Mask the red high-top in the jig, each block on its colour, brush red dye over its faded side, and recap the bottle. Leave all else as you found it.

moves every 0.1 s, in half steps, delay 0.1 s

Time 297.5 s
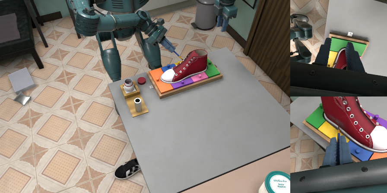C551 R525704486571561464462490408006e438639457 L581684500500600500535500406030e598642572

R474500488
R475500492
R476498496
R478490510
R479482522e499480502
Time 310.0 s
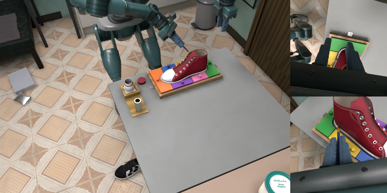C551 R536700490568565465462490408006e450625466 L581684500500600500535500406030e598642572

R474500488
R474500488
R474500488
R472500488
R472500488
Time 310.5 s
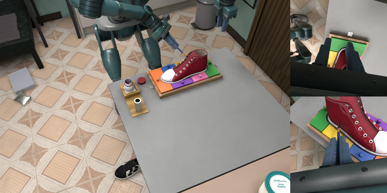C551 R529700487567565465462490408006e444624463 L581684500500600500535500406030e598642572

R472500488
R472502488
R475500490
R475500490
R475500492
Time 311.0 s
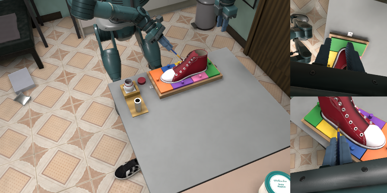C551 R521700485567565465462490408006e437624461 L581684500500600500535500406030e598642572

R476500504
R478496518
R473488523
R468484519
R478490510
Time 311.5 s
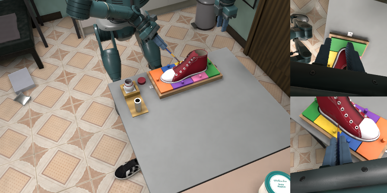C551 R514698487567565464461489408006e434623460 L581684500500600500535500406030e598642572

hold
hold
hold
hold
hold
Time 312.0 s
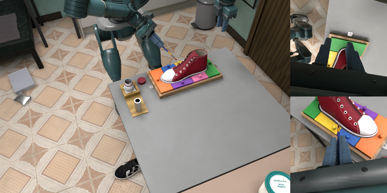C551 R511697488567565464461489409006e432622460 L581684500500600500535500406030e598642572

R500500502
hold
hold
hold
R487488499507504504500
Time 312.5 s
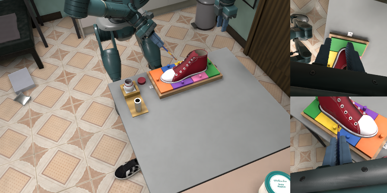C551 R511697488567565464461489408006e433622460 L581684500500600500535500406030e598642572

R474474494515508511500
R454460481524514521500
R440452466534522527500
R442456441536528528500
R450466418536534526500
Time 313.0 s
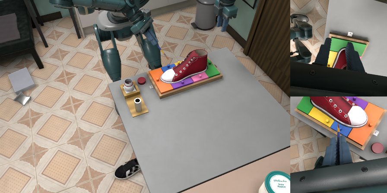C551 R502689484553579470452499412006e418611463 L581684500500600500535500406030e598642572

R464482398534540527500
R473494385530546529500
R477500384526550530500
R476498382522552531500e541512490
R476496380519552532500e556510492
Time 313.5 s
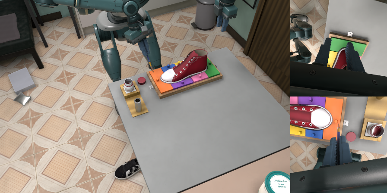C551 R493685460525595481425507434006e409611463 L581684500500600500535500406030e598642572

R479496384513550534500
R482496387508544531500
R483496393504536526500
R486498421502520514500
R491500449498510507500
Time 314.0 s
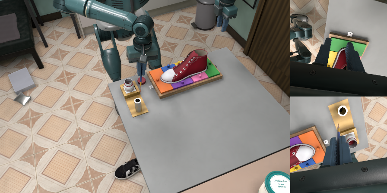C551 R487684428490599493404488474006e426617460 L581684500500600500535500406030e598642572

R497498474497504503500
hold
hold
hold
R500508500
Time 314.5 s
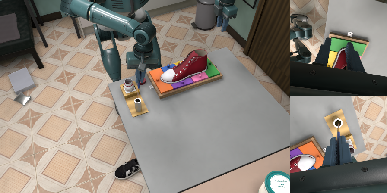C551 R486683419484599494403483481006e430620460 L581684500500600500535500406030e598642572

R498518500
R498534499
R497544497
R495554495
R495556495e502520493
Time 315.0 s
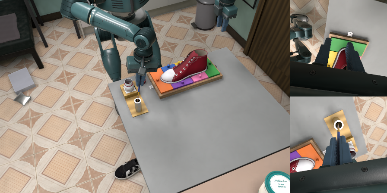C551 R485690419484598494403483481006e430623459 L581684500500600500535500406030e598642572

R495552495
R497542497
R497530497
R497520497
R500508498
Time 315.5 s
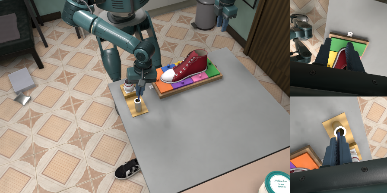C551 R484702418484599494403483481006e430628457 L581684500500600500535500406030e598642572

hold
hold
R500500500500498500540
R500500500500498500540
R500500500500500500540
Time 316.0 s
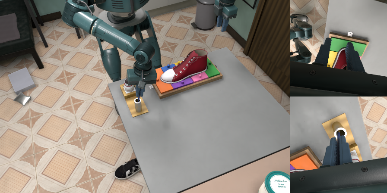C551 R484703418484599494403483481006e430629457 L581684500500600500535500406030e598642572

R500500500500500500540
hold
hold
hold
hold
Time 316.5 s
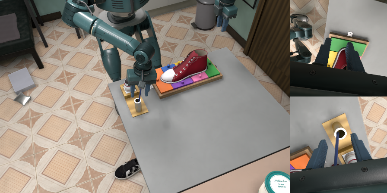C551 R484703417484599494403483480052e430629457 L581684500500600500535500406030e598642572

hold
R500496500
R502482501
R507462502
R510442506500502500500
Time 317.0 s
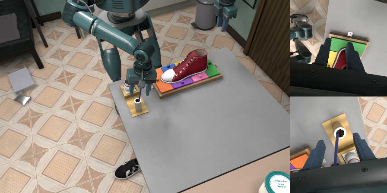C551 R484702418484599494403483480056e430628457 L581684500500600500535500406030e598642572

R511428512498504500500
R509434520498514499500
R507454535497530495500
R502488547496548493500e480466511
R498522556496562491500
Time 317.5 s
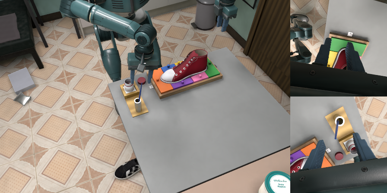C551 R486687421485599494402484488056e429620460 L581684500500600500535500406030e598642572

R496546559495568489500
R497558561495570489500
R497562561498572490500
R497562561499574490500e486510493
R496562559499572490500e488512493
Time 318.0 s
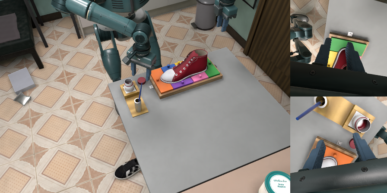C551 R486698438492600496415495552056e423616461 L581684500500600500535500406030e598642572

R497562561500572492500e492516492
R497560563500568492500e496520491
R497562563500562494500e502522491
R495556555501546496500e501526489
R498540540501526498500e499526490
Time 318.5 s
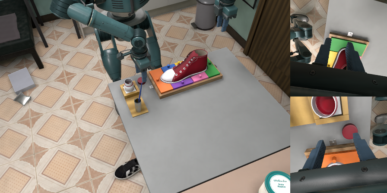C551 R485713454498600499458500591056e422621458 L581684500500600500535500406030e598642572

R500524523501512498500
hold
hold
hold
hold
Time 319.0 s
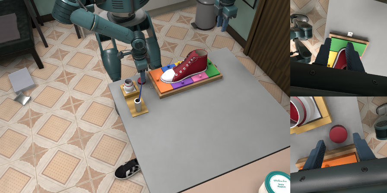C551 R485721461500600500474500597056e422624457 L581684500500600500535500406030e598642572

hold
R500500498
hold
hold
hold
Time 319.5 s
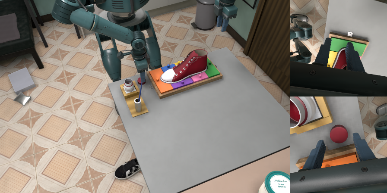C551 R485721461500600500474500597056e422625457 L581684500500600500535500406030e598642572

R498510500
R498522500
R498532500
R499536502e502526491
R500528502500500498500e498530490
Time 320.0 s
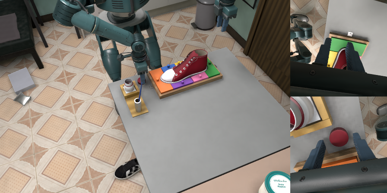C551 R484725461500600500474500597056e423627456 L581684500500600500535500406030e598642572

R500518500e496524493
R500508500e497512497
Re498504499
hold
hold
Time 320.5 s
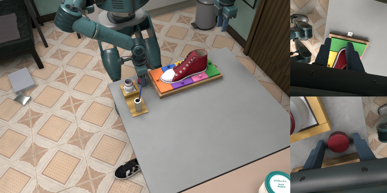C551 R484729461500600500474500597056e422632455 L581684500500600500535500406030e598642572

hold
hold
hold
hold
hold
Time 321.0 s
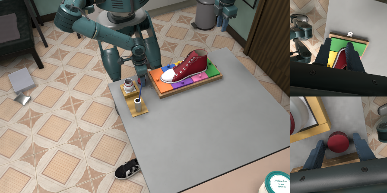C551 R484729461500600500474500597056e422632455 L581684500500600500535500406030e598642572

R500500500500500500493
hold
hold
R500500500500500500493
hold
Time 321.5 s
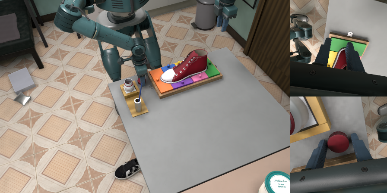C551 R484729461500600500474500597049e422632455 L581684500500600500535500406030e598642572

R500500500500500500493
hold
hold
R498494500
R498484500500498500493
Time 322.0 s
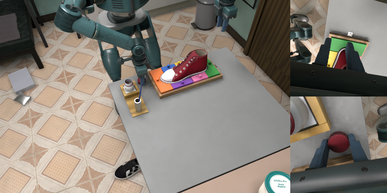C551 R484729461500600500474500597040e422632455 L581684500500600500535500406030e598642572

R493466498500486500504
R486446495500470500500
R482438492500454500500
R479438489499440502500
R478440487499430502500
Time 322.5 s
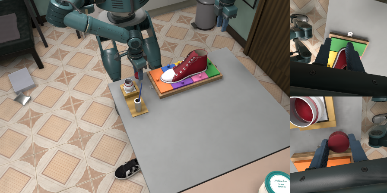C551 R481717460501600500450500586039e416627456 L581684500500600500535500406030e598642572

R480444487500428500500
R481456484500428500500e467488506
R481468484500426502500
R483482484500428502500
R485494481500428500500
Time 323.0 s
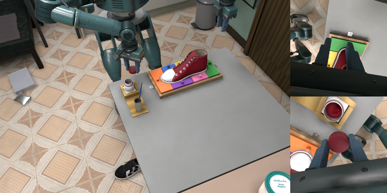C551 R476705456500600500406500535039e406623457 L581684500500600500535500406030e598642572

R487502481500428500500
R489504480500428502500e489510499
R490506478500428500500e489510499
R490506476498428500500e489512499
R490508476498436500500e491512498
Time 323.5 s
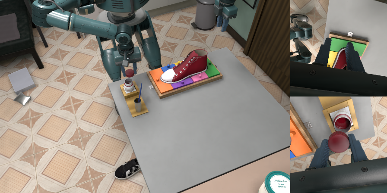C551 R472705450500600500405500470039e401627457 L581684500500600500535500406030e598642572

R492510475500446500500
R495510479500464500500
R498510484500482500500
R500506492
hold
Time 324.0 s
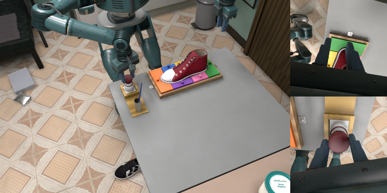C551 R471708445500600500421500438039e400630456 L581684500500600500535500406030e598642572

R500500500
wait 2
R498506500500498500500
R497510503
hold
R500502500
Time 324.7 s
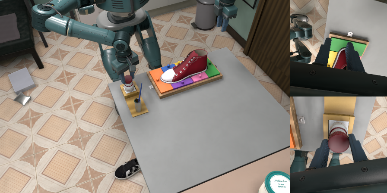C551 R470709445500600500422500438039e400631456 L581684500500600500535500406030e598642572

hold
hold
R502502500
hold
R502502500
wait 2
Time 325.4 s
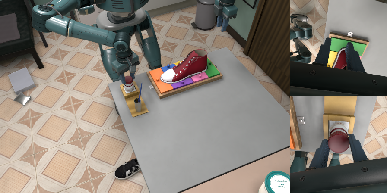C551 R471710445500600500422500438039e400631456 L581684500500600500535500406030e598642572

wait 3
R500506498
R500512498
R500514500
R500510500500504500500
R500506500500526500500
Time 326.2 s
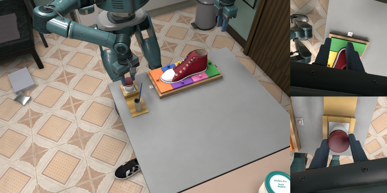C551 R471712445500600500422500438039e400632455 L581684500500600500535500406030e598642572

R500502500498550500500
R500502500498578500500
R500502498500600500500e507486502
R498502499500608500500
R498502500498612500500
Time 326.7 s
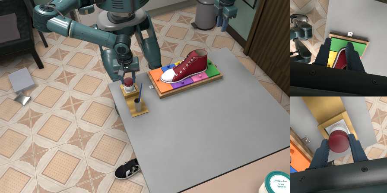C551 R471712445500600500400500499039e401631455 L581684500500600500535500406030e598642572

R500502500500612500500
R500502500500610500500e507486502
R500502500500612500500
R500502500500610500500
R500502500500612500500e507484504
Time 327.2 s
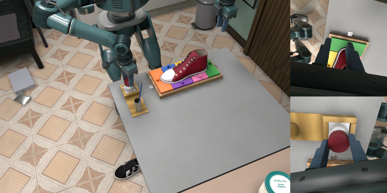C551 R470713445500600500440500580039e402628456 L581684500500600500535500406030e598642572

R500502500500612500500
R500502500500612500500
R500502500500610500500e500500500
R500502500500610500500
R500502500500614500500
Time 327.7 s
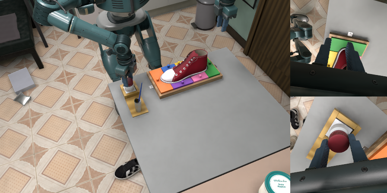C551 R470713445500600500548500588039e404625457 L581684500500600500535500406030e598642572

R500502500500612500500e502500500
R500502500500612500500e495510497
R500502500500612500500
R500502500500612500500
R502502500500610500500e502502500
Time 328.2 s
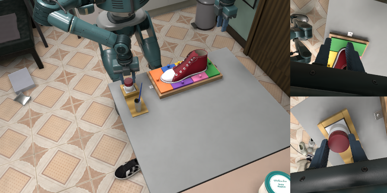C551 R470713445500600500600500502039e404625457 L581684500500600500535500406030e598642572

R502502500500610500500
R500502500500612498500
R500502500500606500500
R500502498500584500500
R500502498500558500500
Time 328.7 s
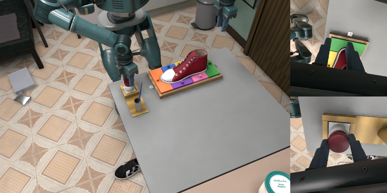C551 R471713445500600500562500422039e405624457 L581684500500600500535500406030e598642572

R500502498498532500500
hold
R501502498500506498500
hold
hold
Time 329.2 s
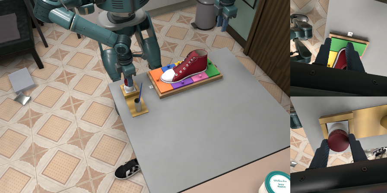C551 R470713445500600500541500409039e406623458 L581684500500600500535500406030e598642572

R501490498500502500500
R501478498500498500500
R503460497498492499500
R505454495498480499500
R505468488498454500500
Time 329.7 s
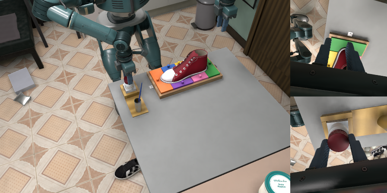C551 R471708445500600500545500411039e405621458 L581684500500600500535500406030e598642572

R508484483500428500500
R508494482500412500500
R510498481500406500500
R510498481500404500500
R510498481500404500500e509514494
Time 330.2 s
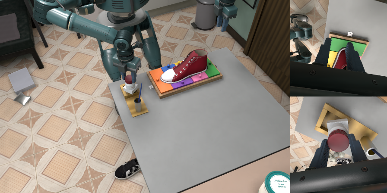C551 R473704440500600500593500464039e404624457 L581684500500600500535500406030e598642572

R509498479500406500500e509512494
R513500476500410500500e511516493
R516502467500422500500
R519502460500440500500
R516506467498462500500
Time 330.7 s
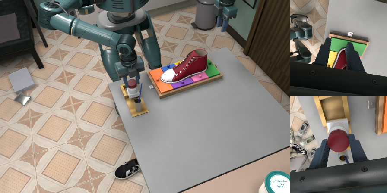C551 R476704434500600500593500536039e407629455 L581684500500600500535500406030e598642572

R510508481498482499500
R504506493
R501502498500498500500
hold
hold
